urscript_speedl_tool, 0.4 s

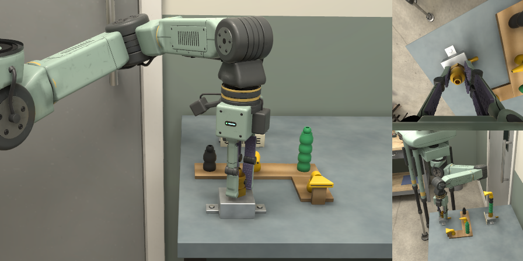R 74 396 783, 0 100 0, 41 0 91, 28. Base. Camera 1291, 0 36 93, 100 -1 0

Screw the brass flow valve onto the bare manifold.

speedl(in_tool([-0.001, 0.000, 0.000, -0.01, 0.00, 0.05]), a=5)
rq_move(255)
set_base([0.000, 0.000, 0.000])
